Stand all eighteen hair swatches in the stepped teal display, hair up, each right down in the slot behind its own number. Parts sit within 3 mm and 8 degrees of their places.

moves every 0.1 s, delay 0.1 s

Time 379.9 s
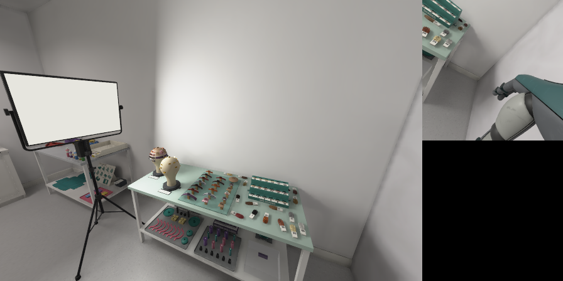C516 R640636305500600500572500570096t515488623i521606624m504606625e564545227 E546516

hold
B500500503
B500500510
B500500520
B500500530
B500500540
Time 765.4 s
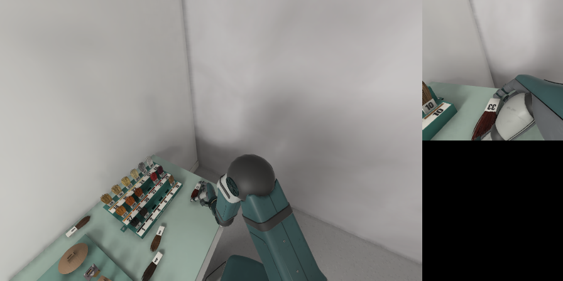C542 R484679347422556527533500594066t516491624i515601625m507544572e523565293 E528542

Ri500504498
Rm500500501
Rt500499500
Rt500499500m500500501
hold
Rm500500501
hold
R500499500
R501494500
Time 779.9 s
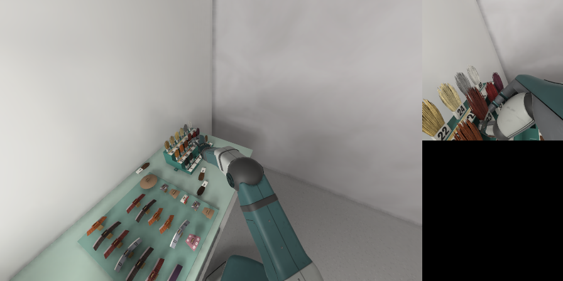C542 R471656423421545543548500588011t515528624i515563625m507544565e526584308 E528542

R502507501
R501507500
R500507500500500500500
hold
Rm500500501
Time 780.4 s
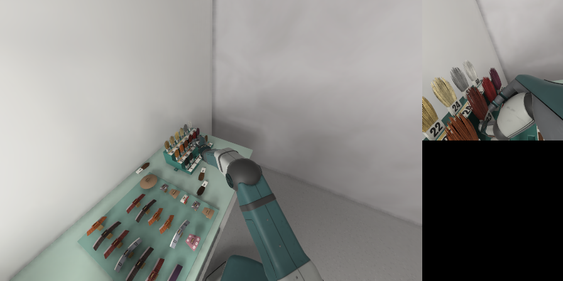C542 R472660423421545543548500588011t515529624i516564626m507545566e526587309 E528542

hold
hold
R500503500
R500505500
R500506500
R500505500t501504499i500496499
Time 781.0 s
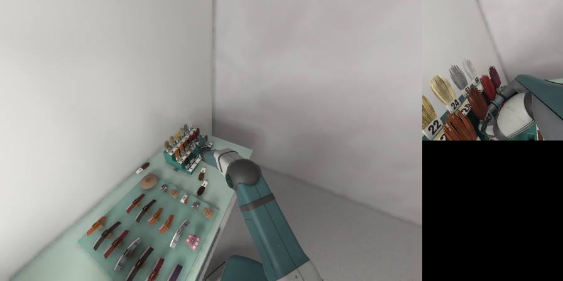C542 R472661423421545543548500588010t515529624i516564626m507544566e526588309 E528542

Rt500501500i500498500
Rt500499500i500501500
Rt499497500i500503500
Rt499495500i500505500
Rt500495500i500506500m500500502
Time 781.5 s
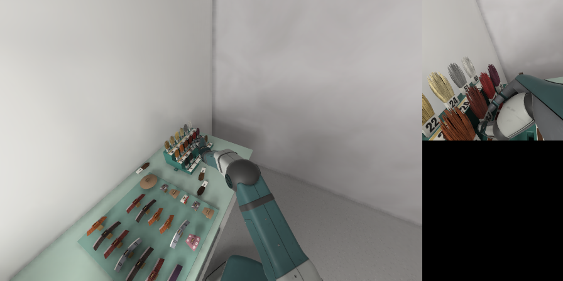C542 R472662423421545543548500588014t515526624i515566626m507545566e526588309 E528542

Rt500498500i500504500
Rm499500505
R501499499i500500499m499499505
R507498496500501500500m500500502
R513496493m500500502
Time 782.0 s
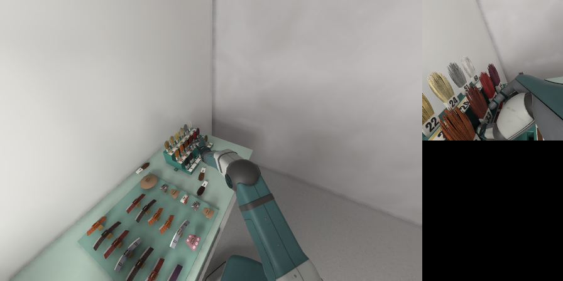C542 R472662423421545543548500588019t515523624i516571625m506544572e526587309 E528542

R515495492500502500500m500500502
R514496492
R508497495
R503499498m500500501
hold
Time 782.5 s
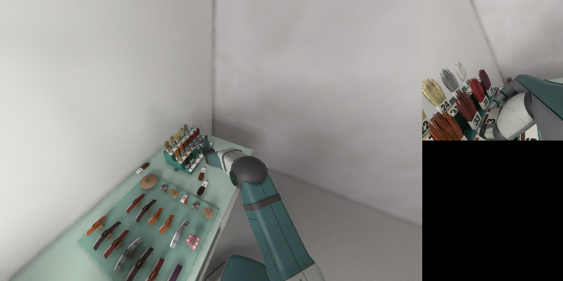C542 R478660419422545545550500587019t515523624i516571625m506544574e529582308 E528542

hold
hold
hold
R499500500
hold
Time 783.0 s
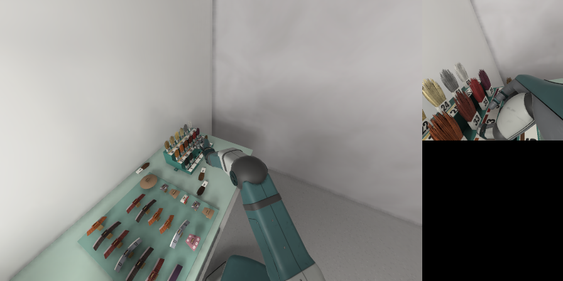C542 R478660419422545545550500587019t515523624i516571625m506544574e529582307 E528542

hold
hold
R503501488501497494500t500499500
R506502476502494486500
R506502470503492481500
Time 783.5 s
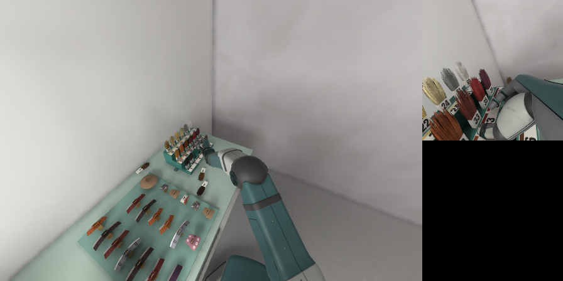C542 R479661416424549543547496588019t515523624i516571625m506544574e529578305 E528542

R505503470503490478500
R504504471504488476500
R504503472504487475500
R504503473503487475500
R503502474503486475500
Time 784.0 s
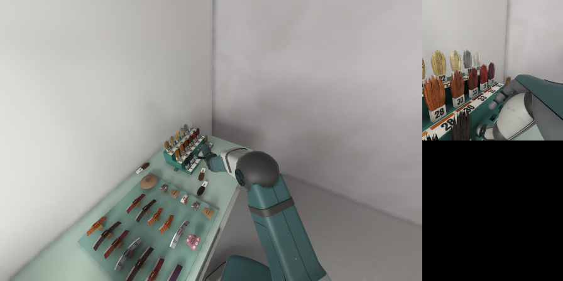C542 R483664400444575534522474594020t515523624i516571625m506544574e530568299 E528542

R502502476504485475500
R502503476504485476500
R501504476504484477500
R501503476504484477500
R502503476503483477500
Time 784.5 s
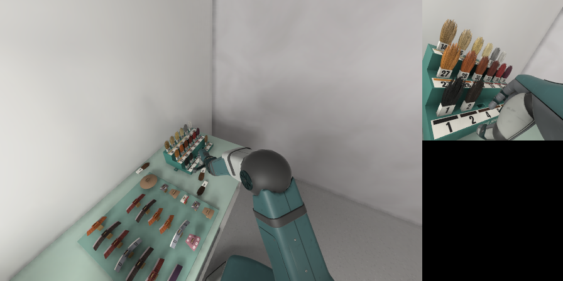C542 R486666386474592528480466592020t515523624i516571625m506544574e531561292 E528542

R503504476503483477500
R503505475504482478500
R502505474504482479500
R503505473504481479500
R504505472504481479500
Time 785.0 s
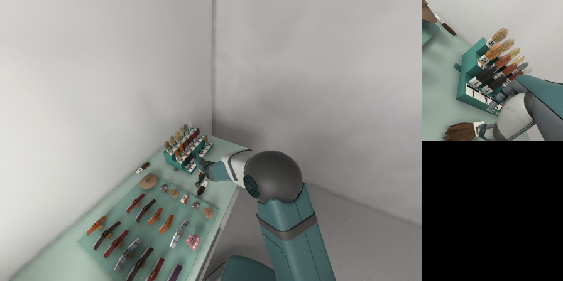C542 R488669373503595532440477576020t515523624i516571625m506544574e531555286 E528542

R504506470504481480500
R505506470504482482500
R506507470503484485500
R505506473502487488500
R503503484501492493500
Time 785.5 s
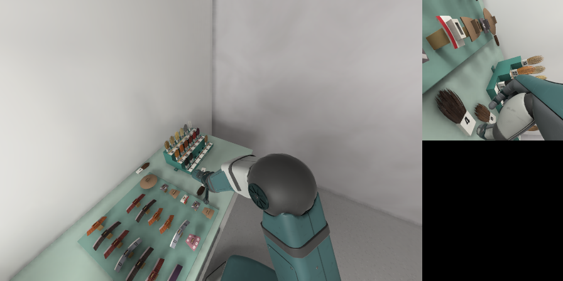C542 R492672357522588543414497550020t515523624i516571625m506544574e531551280 E528542

R501501494
hold
hold
R500504500
R500508500
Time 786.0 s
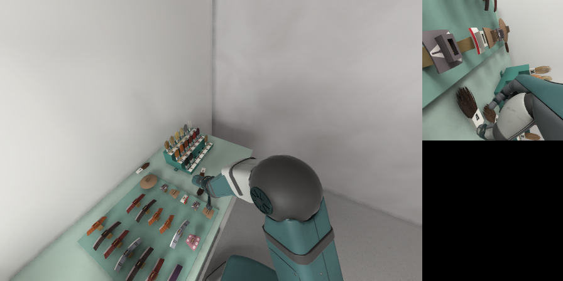C542 R493672355523586545411500546020t515523624i516571625m506544574e530551280 E528542

R500511500
R500511500
R500510500
R500509500t500506500i499497500
R500505500
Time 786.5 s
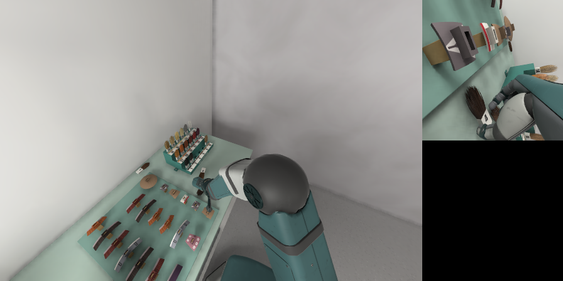C542 R493678355523587544411500546019t515523624i516571625m506544574e528554283 E528542

R500502500t500505500i500496500
Rt501505500i500496500
Rt501505500i500496500
Rt501505500i500496500
Rt501502500i500499500
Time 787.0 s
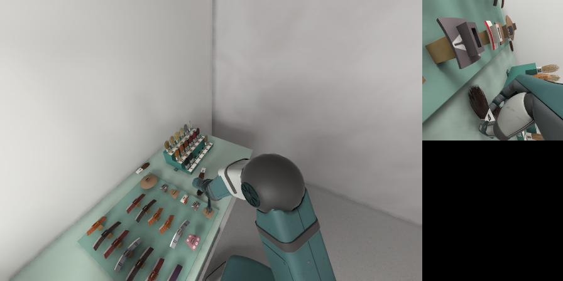C542 R493679355523586545411500546010t514529625i515566625m506544574e528554284 E528542

Rt502505498i501496499m500500499
Rt502509497i501492498m500500497
Rt502511497i502490497
R500500499m500500497
R500494499m500500497
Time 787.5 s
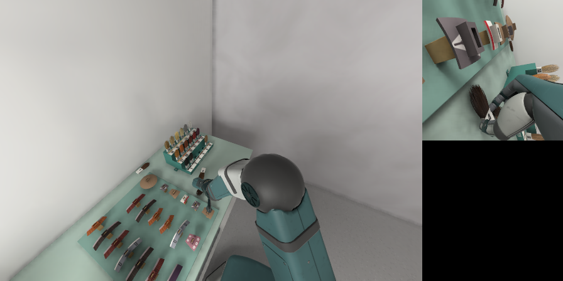C542 R493679355523586545411500546008t515531624i516565625m506544571e528554283 E528542

R500486500499501500500t501508498i501492498m500500497
R499480504499503502500t501505499i500495499m500500497
R498478510499506505500t501504499i500496499m500500497
R496482519497512511500
R495486525496517516500t500504499
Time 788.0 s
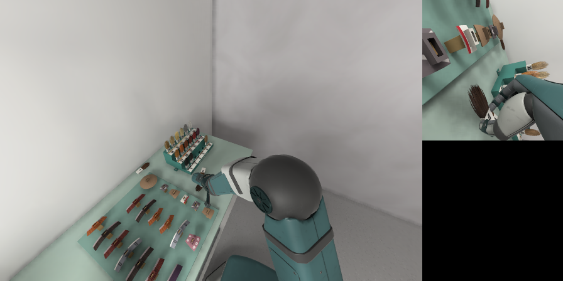C542 R491670359519590540417494555009t515530624i515565625m507544567e531551280 E528542

R495490526495520519500
R496491525495520520500
R497492523496519521500
R498495522496519521500t500505499
R498496520496519522500t500506499i500494499
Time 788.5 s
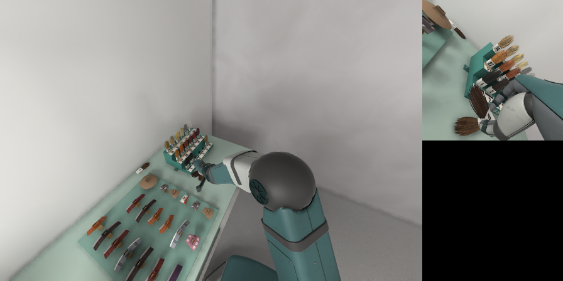C542 R488665372497596528449474582009t515530624i515565625m507544566e532554284 E528542

R498497520496518522500t500505499i500495499
R498498520496517522500t501506499i501494499
R499500519496517522500t501507498i502493498m500501499
R499501519496517523500t501508498i502492498m500501498
R498501519495516524500t501509498i501491498m500501498
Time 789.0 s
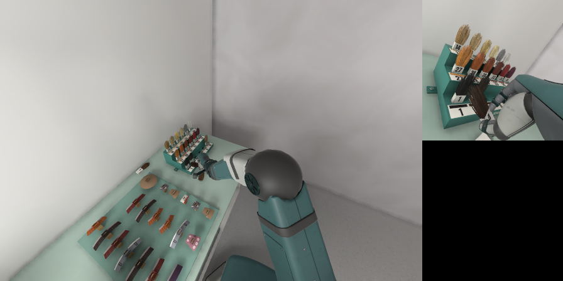C542 R486665382466590526491469595009t515530624i516565625m507545565e531559291 E528542

R498501520496516524500t501510497i501490497m500500498
R498502520496515524500
R498502521496514524500m500500499
R497502522496514524500
R497503523496513524500
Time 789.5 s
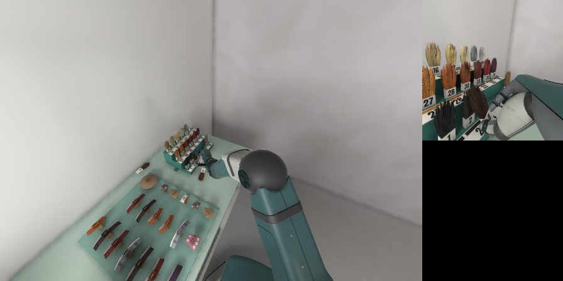C542 R483665394437570533529482594009t515530624i516564625m507545563e530567298 E528542

R496503524496512523500
R496502524496510521500
R496501522497508517500
R498501513499504509500t501509498i501492498
R501501504500501503500t500506499i500495499
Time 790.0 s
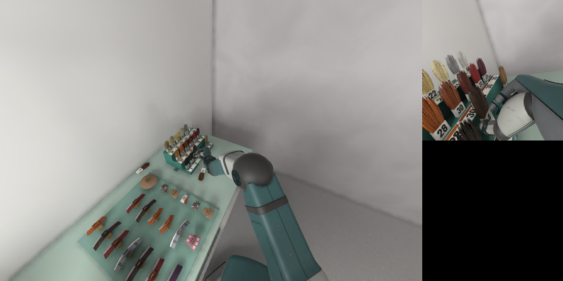C542 R480665405423549541547500588009t515530624i516565625m507545563e529575303 E528542

Rt500504499i500497499m500500501
R501499500500500500500i500496499m500500502
R500500500m500499503
R500502500t501504499
R500505499
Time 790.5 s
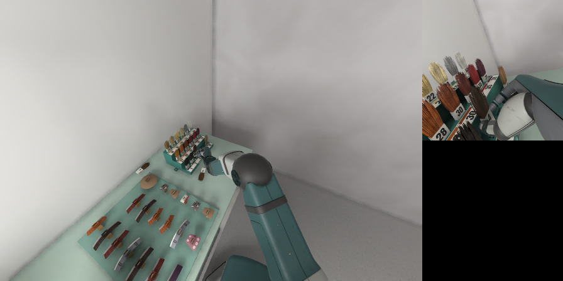C542 R480666405423549541548500588010t514530624i515565625m507544566e529576304 E528542

R500507499
R500508499
R500507500
R500505500
R501503500
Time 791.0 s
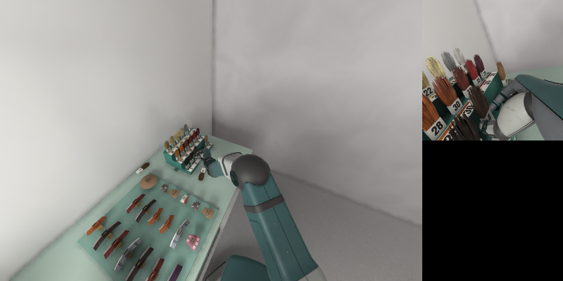C542 R480669405423549541547500588009t515530624i515565625m507544566e528578305 E528542

hold
hold
hold
R500503500
R500505500
R500506500
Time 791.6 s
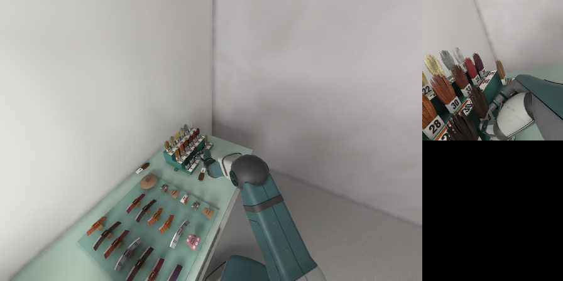C542 R480671405423549541547500588009t515530624i515565625m507544566e528579306 E528542

R500505500t500503499i501496499m500500501
R500503500t500501500i500499500
Rt500499500i500501500m500500499
Rt500497500i500504500m500500499
Rt500496500i500504500
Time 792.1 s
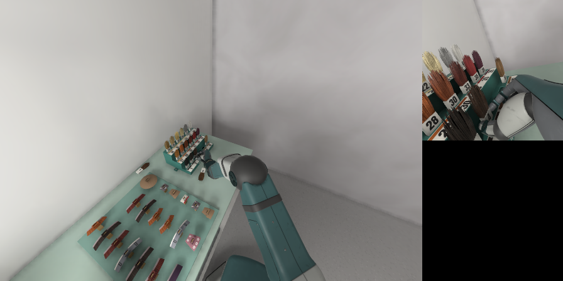C542 R480672405423549541547500588012t515528624i515567625m507544566e528580306 E528542

hold
Rt500497500i500501500m500500504
Rm500500506
R501499499m500500506
R507498496500501500500m500500504
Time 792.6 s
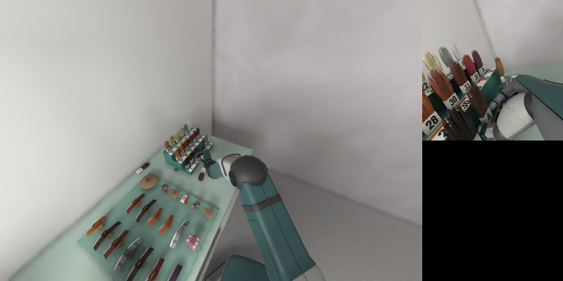C542 R480672405423549541547500588017t515524624i515570625m507543571e528580306 E528542

R513496493
R515495492500502500500m500500502
R514496492
R508497495500501500500
hold
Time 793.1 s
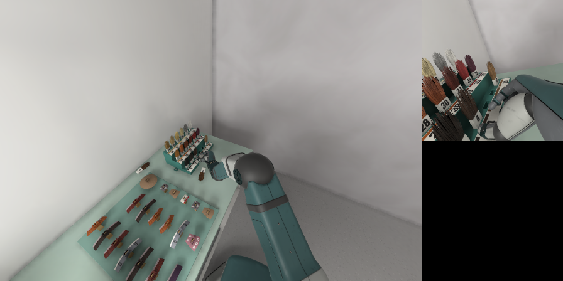C542 R486670401424549543550500587017t515524624i515570625m507543574e530576304 E528542

hold
hold
hold
B507500500
B520500499
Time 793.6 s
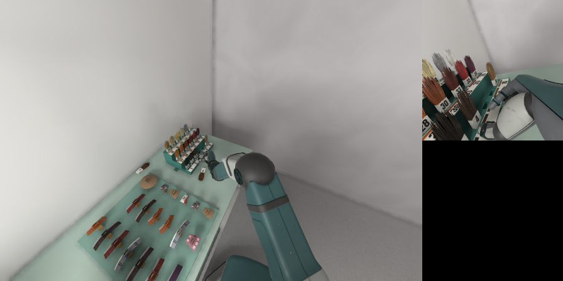C542 R487670402424549543550500587017t515524624i515570625m507543574e531576305 E528542

B536500499
B547500498
B552500498
B551500498
B543500499
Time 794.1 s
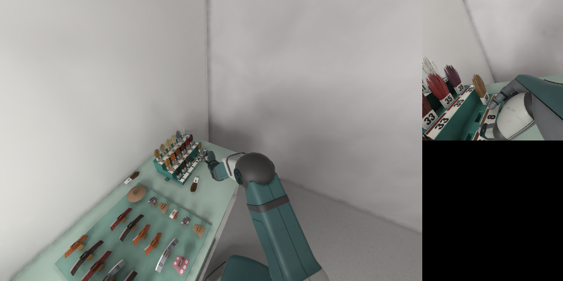C542 R487670401424549543550500587017t515524624i515570625m507543574e530576304 E528542

B530500499
B513500499
hold
hold
hold
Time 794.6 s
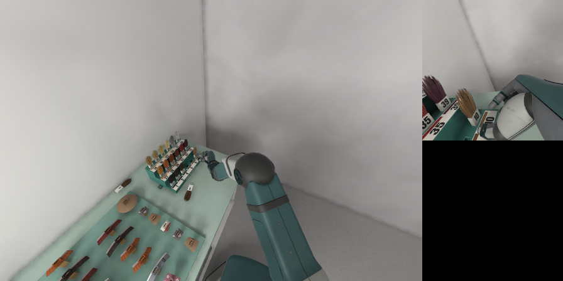C542 R486670401424549543550500587017t515524624i515570625m507543574e531576305 E528542

hold
hold
R498499491502496494500t501498500i500501500
R495499482503493487500
R494498478504490482500
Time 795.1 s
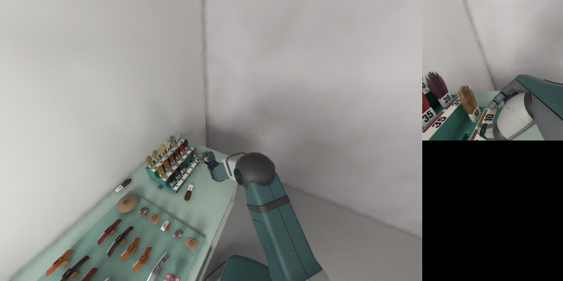C542 R486670397427555541545494589019t515523624i515571625m507543574e530573303 E528542

R493499478505488479500
R492499478506486477500
R492498478506486476500
R492498480506485477500
R492499481506485477500
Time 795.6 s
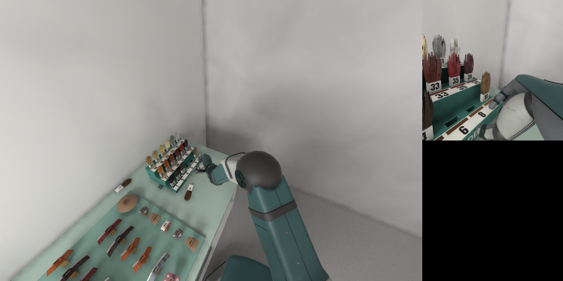C542 R483671386446578532514471595020t515522624i515571625m507543574e529566297 E528542

R492499481506485477500
R492499481507484477500
R492499482507484477500
R492500482507484478500
R492500481507483478500
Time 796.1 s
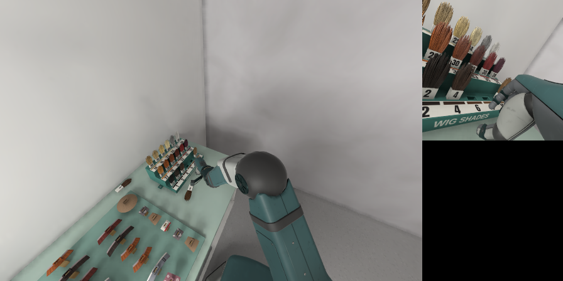C542 R480671376474591531471462588020t515522624i515571625m507543574e527561291 E528542

R493501481507483478500
R493501481508483479500
R492501481508482480500
R493501480508482479500
R493501479508481480500
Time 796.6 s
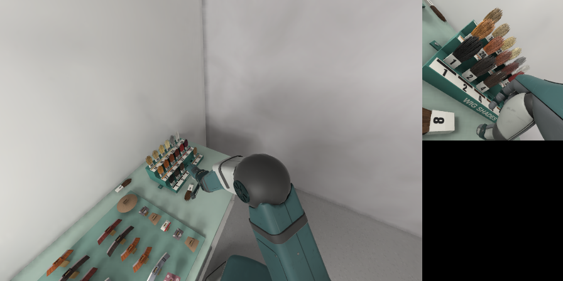C542 R478671366500591541431470566020t515522624i515571625m507543574e525557286 E528542

R494502478508481480500
R493502478508481481500
R493502477508481482500
R494502476508482484500
R495502477507484486500
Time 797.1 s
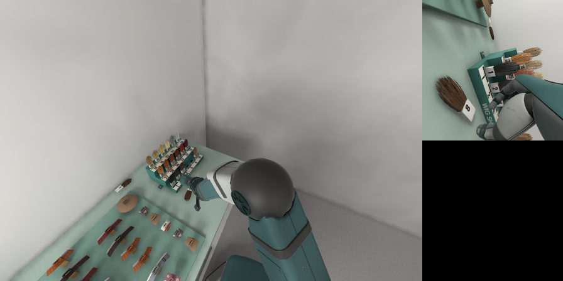C542 R475672354513581557406492533020t515522624i515571625m507543574e523554280 E528542

R495501480506487489500
R497501487503492494500
hold
hold
hold
R499504500
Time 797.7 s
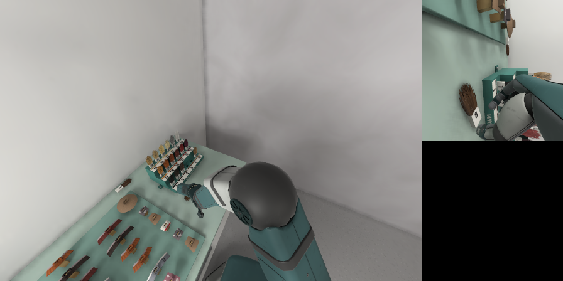C542 R474672349514577563402500521020t515522624i515571625m507543574e522553278 E528542

R499508499
R499510499
R500511498
R500511499
R500510499t500505500i500496500
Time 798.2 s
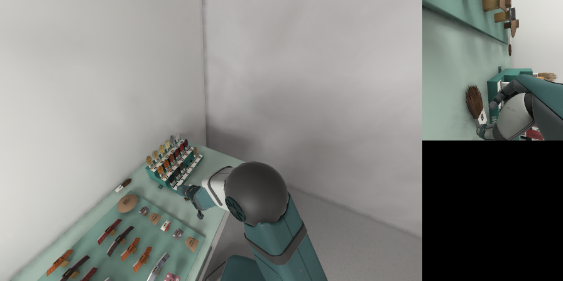C542 R473677349513577563402500521020t515522624i515571625m507543574e520556281 E528542

hold
Rt500505500i500496500
Rt500504500i500496500
R500501500t500504500i500496500
Rt500504500i500496500
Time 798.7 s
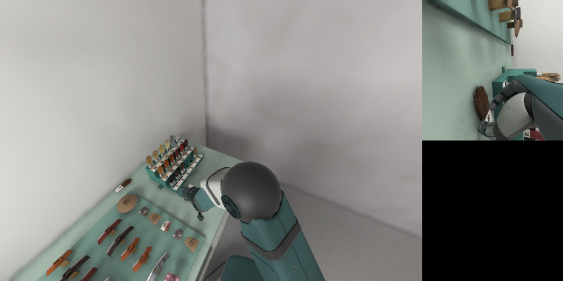C542 R473679348513577563402500521011t515528624i516566625m507543574e519557281 E528542

Rt501501500i500498500
Rt501505498i501495498m500500499
Rt501509497i501491497m500500497
Rt501508498
R500499500t501506499i501494499m500500497
R500493500t501503499i501497499m500500497
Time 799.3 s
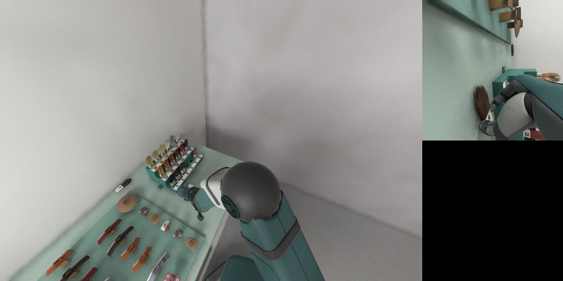C542 R473679348513577563402500521009t515529624i515564625m507543571e519557281 E528542

R500486500m500500497
R502482501500502501500m500500497
R505482503498504503500
R510486508495511508500
R515491511492517514500
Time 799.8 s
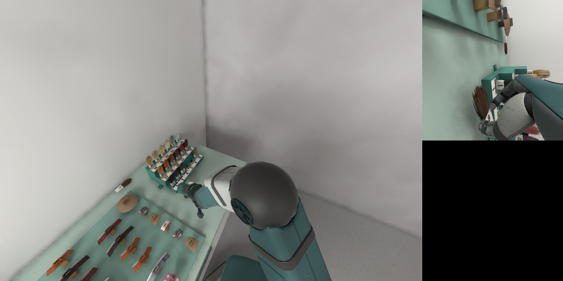C542 R476671350513580559404495529010t515529624i516565625m507543567e524552278 E528542

R516494512490519516500
R515495511490519517500
R515496510491519517500
R516496510491519517500
R515496510491519517500
